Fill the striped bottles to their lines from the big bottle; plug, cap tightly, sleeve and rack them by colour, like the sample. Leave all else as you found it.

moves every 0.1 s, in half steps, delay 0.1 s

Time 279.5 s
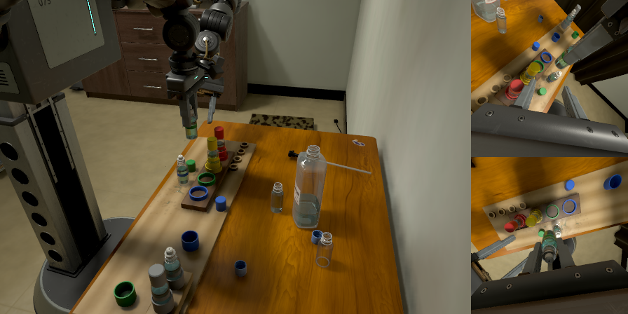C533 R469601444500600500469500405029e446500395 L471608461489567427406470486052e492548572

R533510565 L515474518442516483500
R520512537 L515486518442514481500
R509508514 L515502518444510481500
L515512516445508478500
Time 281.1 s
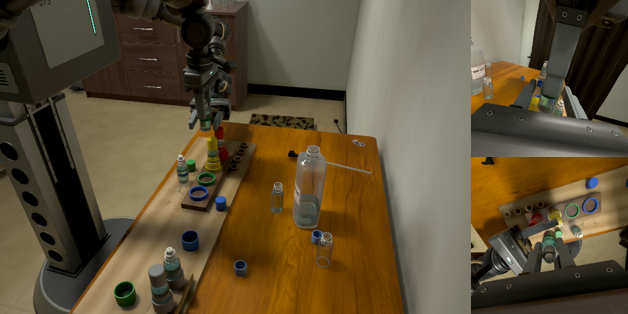C533 R476603459500600500469500405029e450505410 L475607451485500401401500515052e478581578

hold
hold
hold
hold
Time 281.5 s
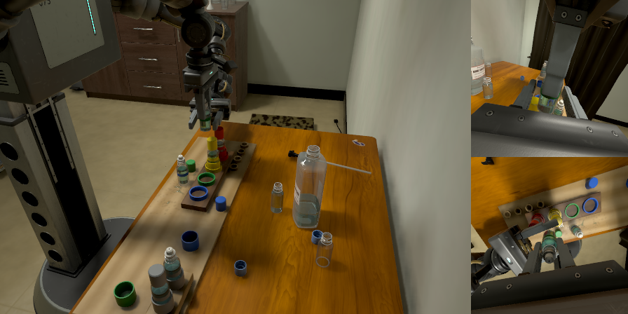C533 R476603459500600500469500405029e450505410 L475607451485500401401500515052e478581578

hold
hold
hold
hold
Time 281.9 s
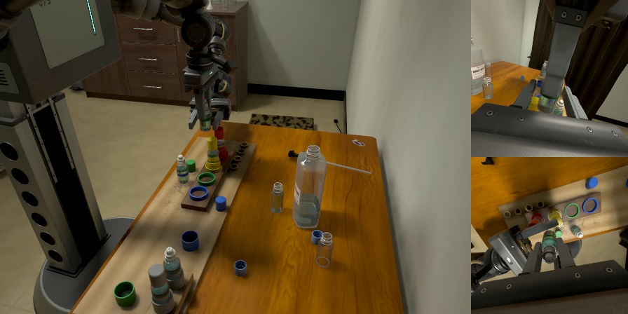C533 R476603459500600500469500405029e450505410 L475607451485500401401500515052e478581578

hold
L500500500500500500467
hold
hold
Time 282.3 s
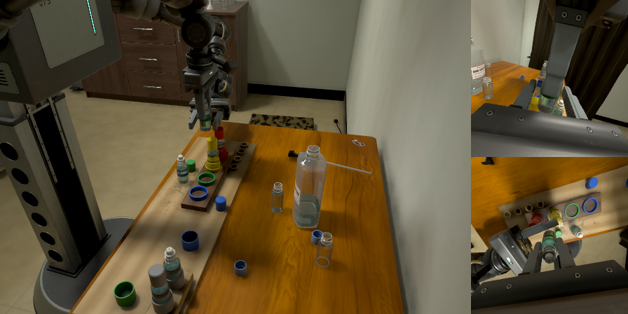C533 R476603459500600500469500405029e450505410 L475607451485500401401500515052e478581578

hold
hold
R500500500500500500512
hold
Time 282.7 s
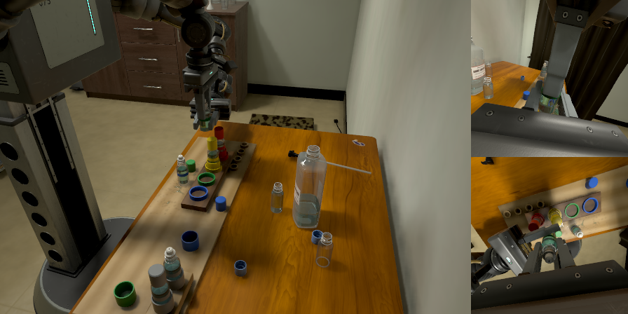C533 R476603459499600500469500405029e450505410 L475607451486500401401500514029e478581578

hold
hold
R500498500
R500486500
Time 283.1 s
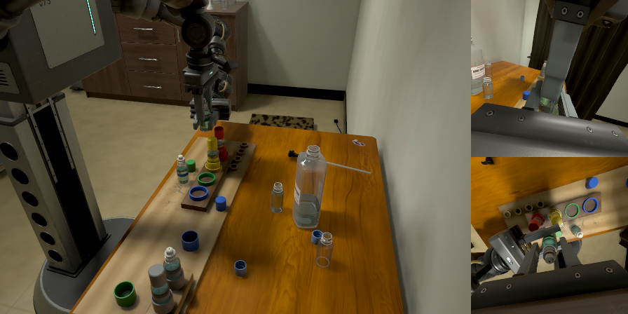C533 R476603459499600500469500405041e450505410 L475607451485500401401500515029e478581578

R500468500
R500444500e482456498
R497428499
R498434501 L500500513
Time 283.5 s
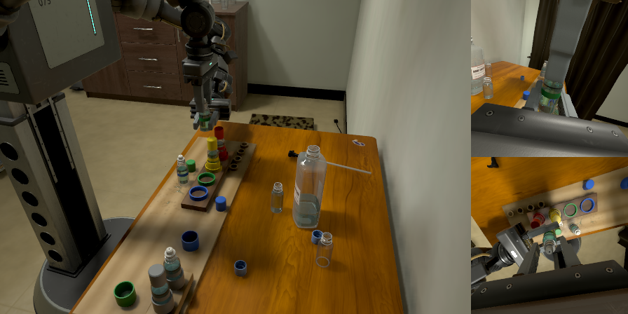C533 R476597459499600500469500405041e449501410 L475607451485500401401500515029e478581578

R498456501500498500500 L502500529
R497490499500494500500 L508500555
R493518498500486500500 L512498577
R486552497500474500500 L514500589
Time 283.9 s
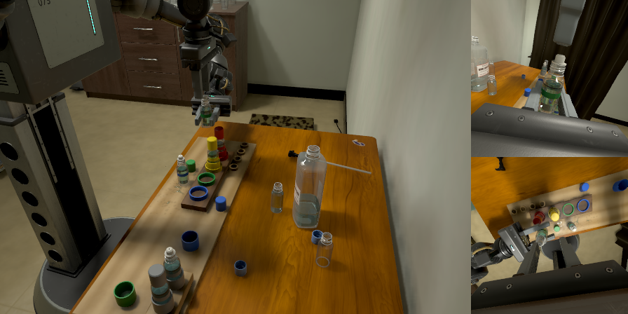C533 R476588459500600500471500404041e446494409 L476607456486500401401500514029e477580583

R479576495500464500500 L513498585
R474592493500456500500 L510500567
R472598493500452500500 L507500542
R469604492500450500500e521556505 L503500520
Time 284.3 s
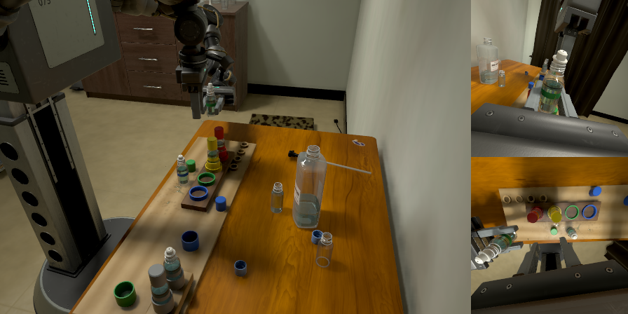C533 R472604458500600500497500400041e449501409 L478607474486500401401500514029e471574596

R472602493502452499500e519556510
R472596493502454499500e517558511
R476588494500458500500e516562509
R483564496500468500500e513558500
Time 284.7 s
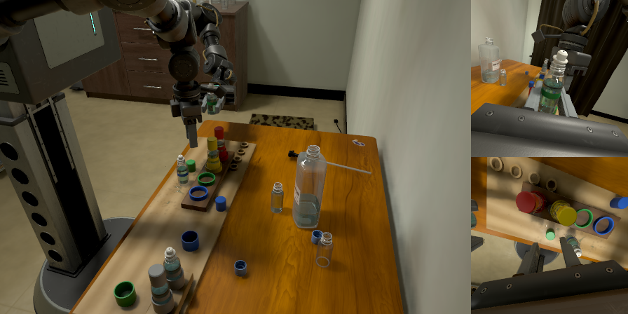C533 R466624456500600500530500405041e453513410 L479607476485500401401500515029e470574598

R490542497500480500500e508548488
R496520500500490500500e505532490
Re502516495
R500500500
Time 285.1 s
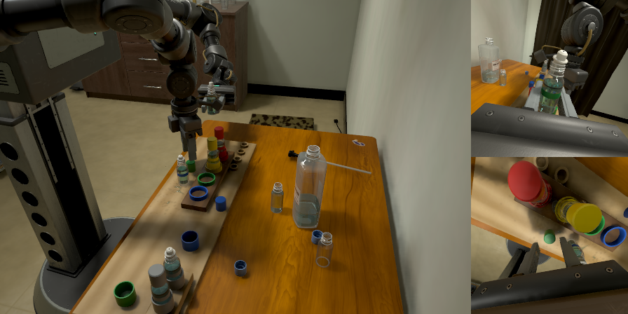C533 R464632456499600500543500410041e455523409 L479607476485500401401500515029e470574598

hold
hold
R500486500502502499486
R500468500501506497500
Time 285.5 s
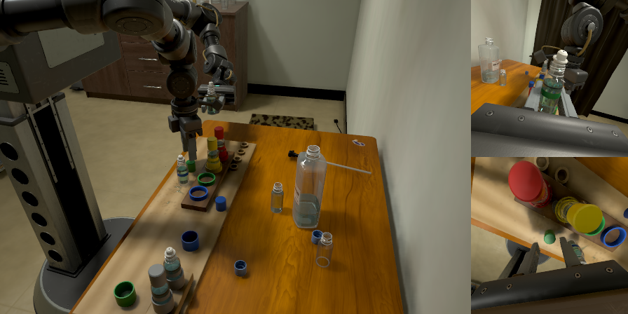C533 R464632456499600500543500410041e455524409 L479607476485500401401500515029e470573598

R500440500499508498500
R500416500500512500500
R500398500500514500500e478420487
R500392500500514500500e472414489
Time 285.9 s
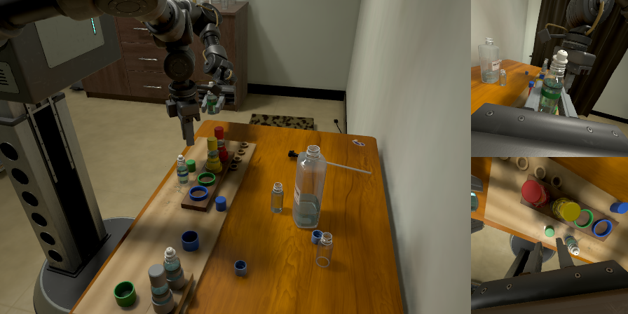C533 R464621456500600500538500407027e453516407 L479607476485500401401500515029e470573598

R501390502500514500500e469418492
R503392507501516502500e469424497
R512400521499516503500
R523414538498514501500
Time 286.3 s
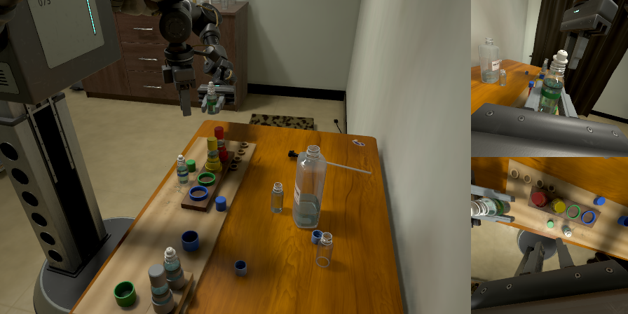C533 R465597457500600501526500404027e447499405 L479607476485500401401500515029e470574598

R534432562500514500500
R542452578500516500500
R549474584500516500500
R549494584500514500500
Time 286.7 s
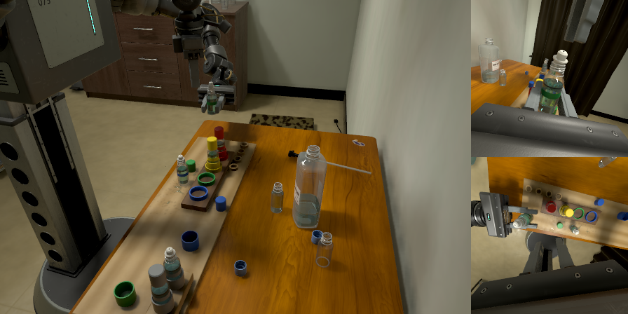C533 R472584470500600500516500401027e445491415 L479607476485500401401500515029e470573598

R541510570500512500500
R530520553500510500500
R517520528
R506516511
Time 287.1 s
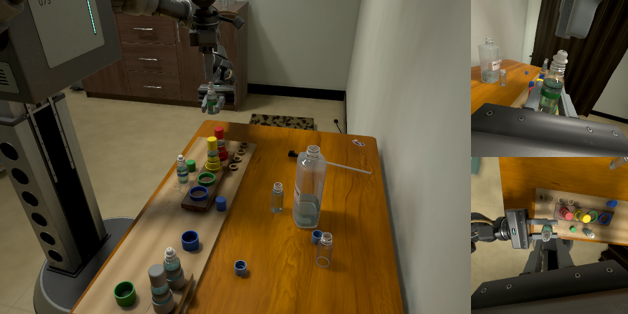C533 R480586483499600500508500400027e446496432 L479607476485500401401500515029e470573598

hold
hold
R500500500
hold
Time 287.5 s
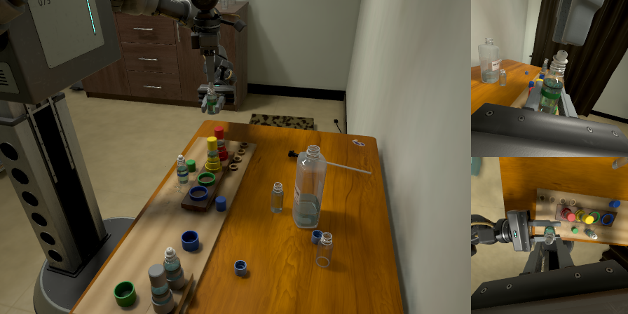C533 R480588483500600500508500400027e447498434 L479607476485500401401500515029e470573598

hold
hold
hold
hold
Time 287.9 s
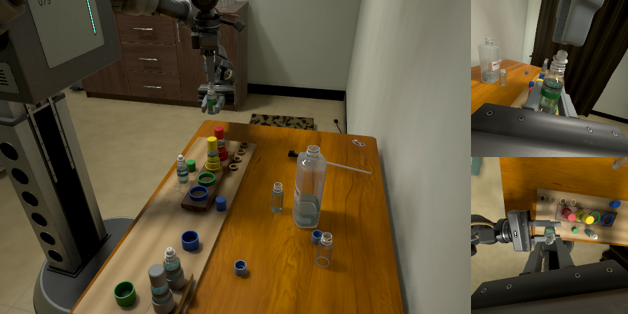C533 R480588483500600500508500400027e447498434 L479607476485500401401500515029e470573598

R499504498
R499508498
R497512499
R497514499
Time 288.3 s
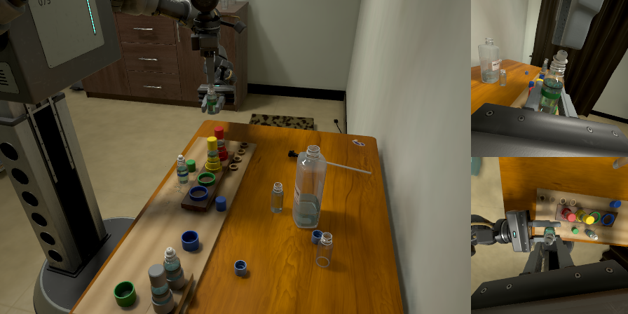C533 R480589483500600500508500400027e447498433 L479607476485500401401500515029e470573598

R497512499
R500508500
R500504500
hold
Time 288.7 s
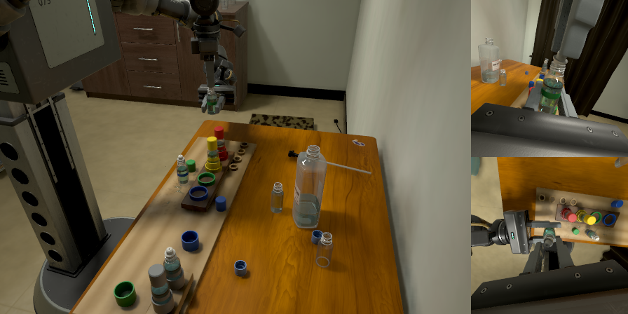C533 R480591483500600500508500400027e448500433 L479607476485500401401500515029e470573598

hold
R500500500500500500487
hold
hold
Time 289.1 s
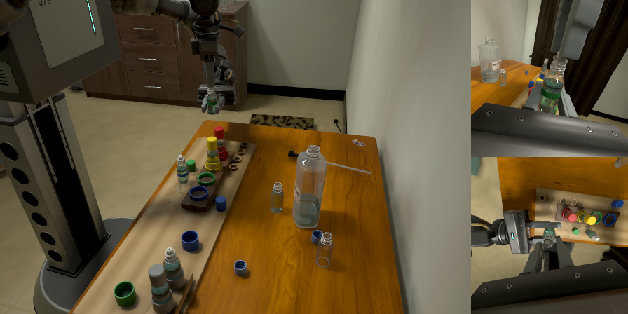C533 R480591483500600500508500400024e448500433 L479607476485500401401500515029e470573598

hold
hold
hold
R499500498500502500493
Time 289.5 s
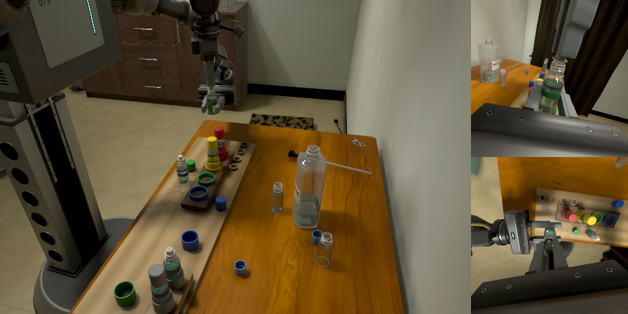C533 R480591483500600500508500400014e448500433 L479607475485500401401500515029e470573598

hold
hold
hold
hold
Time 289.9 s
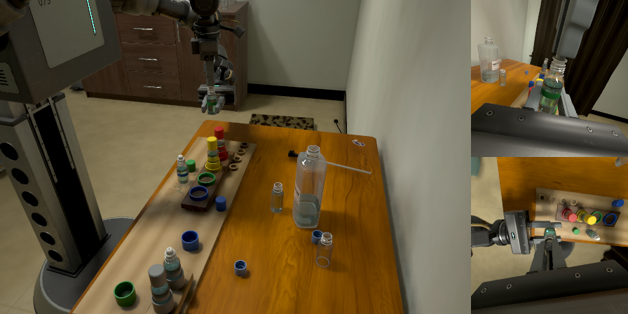C533 R480591483500600500507500400011e448500433 L479607475485501401401500515029e470573598

hold
R499504498
R499506498
R499508498
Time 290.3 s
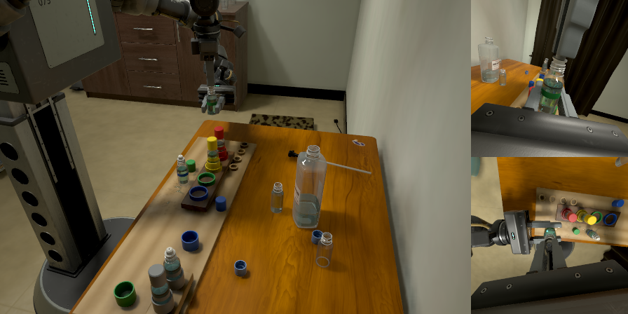C533 R480591483500600500507500400011e448500433 L479607475485501401401500515029e470573598

R499508498
hold
hold
R499502498
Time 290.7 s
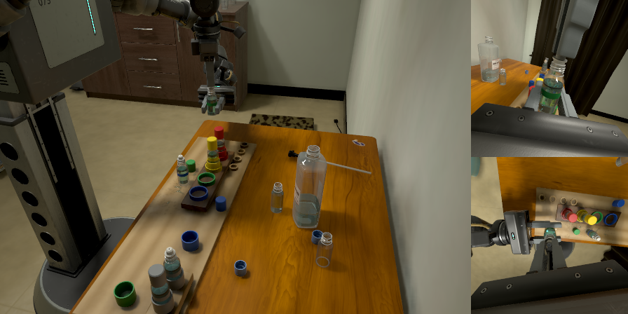C533 R480592483500600500507500400011e448500433 L479608476485501401401499515029e470574598

R499496498
R500496500
R500498500
hold
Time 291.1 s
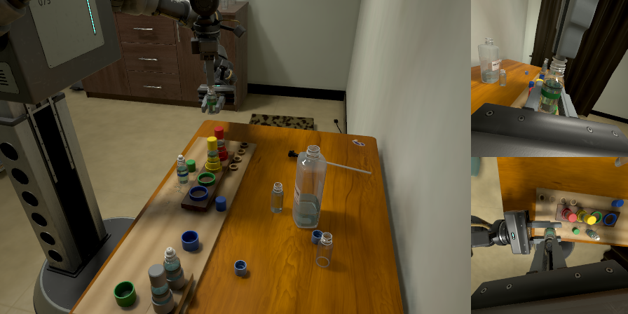C533 R480591483500600500507500400011e448500433 L479607475485500401401500515029e470573598

hold
R500496500
R500494500
R500492500
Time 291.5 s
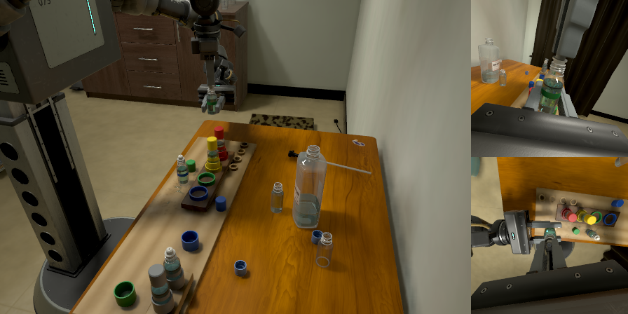C533 R480591483500600500507500400011e448500433 L479607475485500401401500515029e470573598

R498492501
hold
hold
R499494498
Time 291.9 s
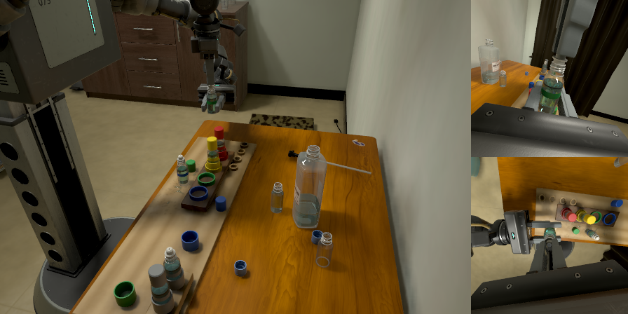C533 R480590483500600500507500400011e447499433 L479607476485500401401500515029e470573598

hold
hold
R500492500
R500490500
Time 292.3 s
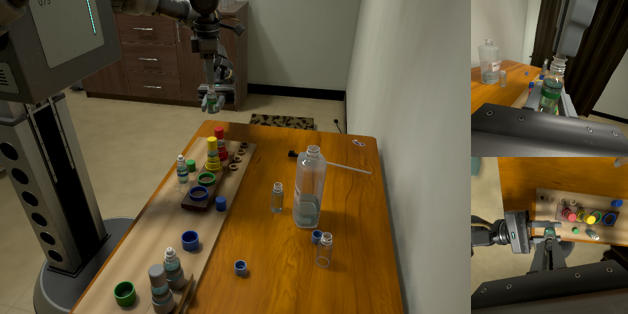C533 R480590483500600500507500400011e447499433 L479607475485500401401500515029e470573598

R500488500
R498492501
hold
hold
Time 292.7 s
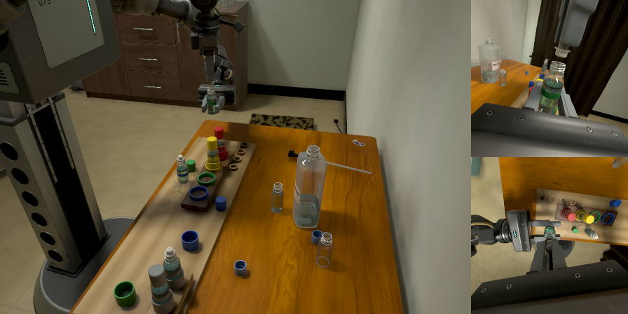C533 R480588483500600500507500400011e447498433 L479607476485500401401500515029e470573598

R499500498
hold
hold
hold
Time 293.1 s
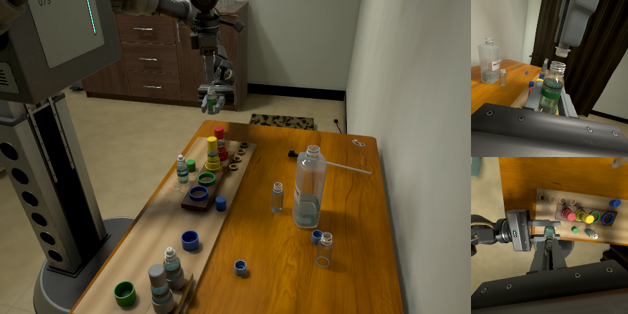C533 R480588483500600500507500400011e447498433 L479607476485500401401500515029e470573598

R500502500
R500506500
R500512500
R500516500
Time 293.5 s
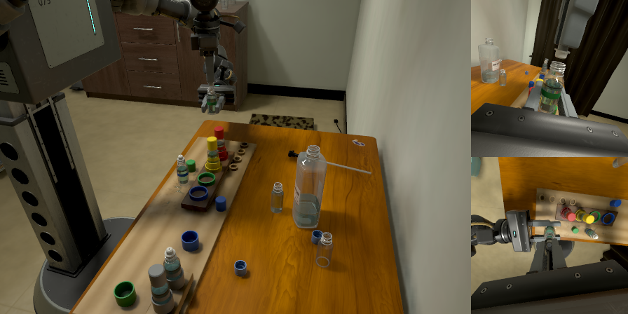C533 R480589483500600500507500400011e447498433 L479607476485500401401500515029e470573598

R500516500
R500514500
R498510501
R498508501
